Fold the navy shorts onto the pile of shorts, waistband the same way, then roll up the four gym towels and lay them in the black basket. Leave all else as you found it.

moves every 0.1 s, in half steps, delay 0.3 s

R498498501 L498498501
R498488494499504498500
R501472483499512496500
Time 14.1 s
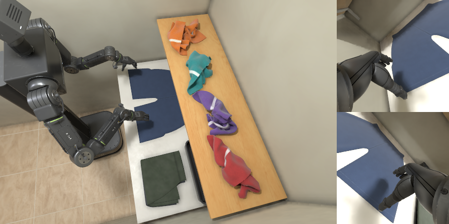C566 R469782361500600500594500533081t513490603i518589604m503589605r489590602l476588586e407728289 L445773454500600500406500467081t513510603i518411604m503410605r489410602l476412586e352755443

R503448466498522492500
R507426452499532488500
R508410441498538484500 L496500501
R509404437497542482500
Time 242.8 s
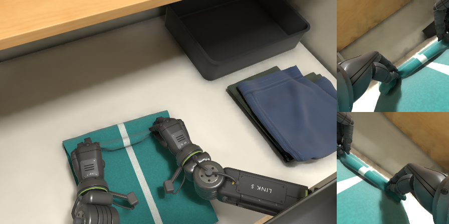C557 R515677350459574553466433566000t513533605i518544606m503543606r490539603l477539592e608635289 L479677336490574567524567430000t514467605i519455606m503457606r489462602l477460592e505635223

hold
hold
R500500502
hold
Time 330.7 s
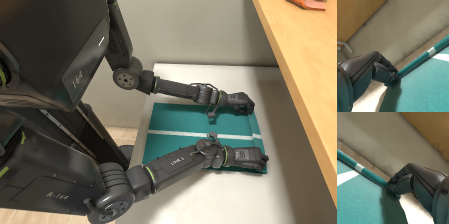C554 R570640300568574499573433488000t514532605i518544606m504545606r489538603l477540592e463595269 L575640348566574484426567507000t512468605i517457606m503455607r489462602l477460592e461597366

hold
R497498500500500507500t505541473e501500494 L500498500500502507500t507459473
R497496500499500513500t503530484i498484492m500493495r499506501l498506501e500500493 L497496500502502513500t504470484i499515492m501507495r499494501l498494501
R496494501501498522500t500504497i499503499m499508499r499516501l498517501e499500486 L497492500504502522500t501496497i500495499m500491499r499486501l498483502e522498598
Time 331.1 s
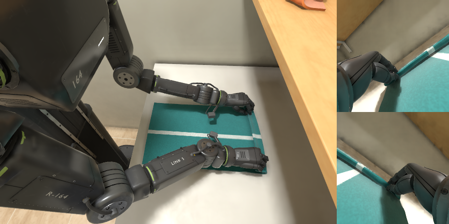C554 R570640300566575499575435488000t514532605i518544606m504545606r489538603l477540592e462595269 L575640348564575484425566508000t512468605i518457606m503455607r489461603l477460592e461597368

R493494500503496528500t499484500i500517500m499517500r498525501l500523500 L493492500504502529500t500516500i500483500m501480500r499478500l500477500
R493492500503494532500t499480500i500518500m499514499r501518499l501517500 L492494499505504534500t501520500i501480499m501483499r501481499
R493492500503490535500t499480500i500518498m500513499r502508498l501509499 L489496498506506535500t500520500i501483499m501487499l501492499
R494490502503490535500t499491500i500507499m500505500r502504498l501505499 L489496498506508535500t500508500i500493499m500496499r501494499l501494499
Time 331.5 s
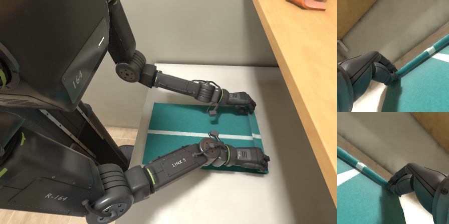C554 R570640300560580500580441488004t514533604i518548606m504550606r488548604l474550593e462595268 L575640348559580485420560509003t512468604i517453606m503450606r488453603l474450593e462598376

R494492502501488536500t500495500m500502500 L492494499506508535500i500499500
R497490502501490536500t500497500i500499500r500503500 L494492499507508537500m500501500
R498488504501488536500t500499500i500499500l501501500 L496488498507508537500
R501480504501490536500t500501500 L502480496504508536500t500499500
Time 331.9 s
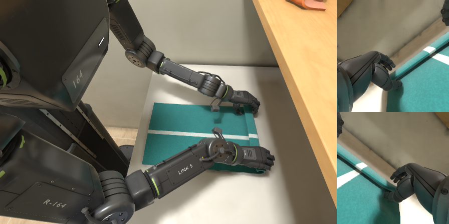C554 R568639300544590503590457491038t513514604i518566605m503565605r490562602l476564592e464594264 L574639348542590486411544512039t512486604i518435605m504435605r489437602l476435592e470595393

R506472505503490535500t500502500 L506472491504508536500
R510466507504490536500 L512464489504508536500
R517464510504490536500 L515462487504510536500
R523468511501490536500 L520468483506510535500
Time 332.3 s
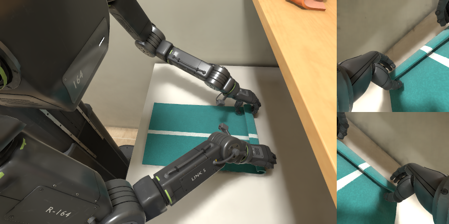C554 R568638301525597506597475496038t513513604i518564605m503564605r490564602l477566592e470591259 L573638348523597489405525517038t512486604i518436605m504436605r489436602l477433592e480589401

R527476510500490534500 L524476482505510534500
R530484511499492533500 L527484483508510531500
R530490508499492530500 L528488484506508528500
R526492506500494524500 L523492488506506523500
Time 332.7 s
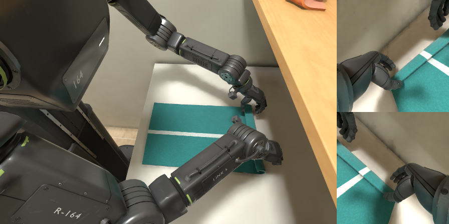C554 R570633302505600508600495501037t513514604i518564605m503564605r490564602l477566592e479586257 L575633346503600491403505522037t513486604i518436605m504436605r489436602l477433592e491584402

R520494503500496517500 L519494492505504516500
R511496502500498510500 L511496495
hold
hold
